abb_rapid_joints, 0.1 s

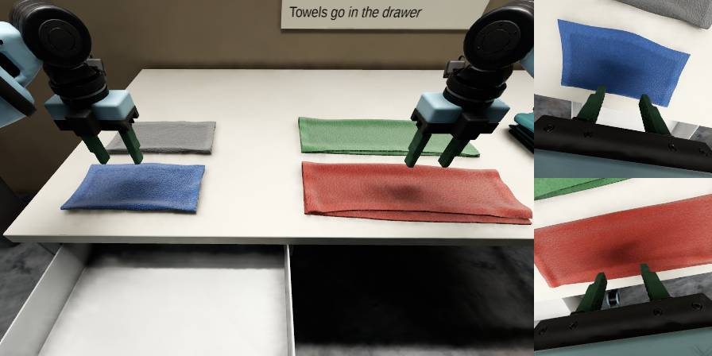R joints 132 48 -92 89 96 -95 41, 570 -298 909, 0 1 -100, 1 -100 -1, 54. L joints 121 43 -76 87 88 -103 43, 580 276 909, 0 0 -100, -1 -100 0, 54. Torso joints 318. Base. Head 0 46. Camera 222 0 1219, 70 0 -72, 0 -100 0
T_ROB_R: MoveAbsJ [131.7,47.8,-91.6,88.7,96.2,-95.0,40.8], vmax, fine, tool0;
T_ROB_R: g_MoveTo 53.7;
T_ROB_L: MoveAbsJ [121.2,43.2,-76.0,86.8,88.1,-102.8,42.8], vmax, fine, tool0;
T_ROB_L: g_MoveTo 53.7;
Set_torso [317.7];
Set_base [0.0,0.0,0.0];
Set_head [0.0,45.9];

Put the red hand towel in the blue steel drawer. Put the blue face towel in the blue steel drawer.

T_ROB_R: MoveAbsJ [129.9,47.6,-91.9,88.0,95.0,-93.4,41.2], vmax, fine, tool0;
T_ROB_L: MoveAbsJ [119.6,42.8,-76.4,85.6,86.8,-101.2,41.8], vmax, fine, tool0;
Set_base [0.1,0.0,0.0];
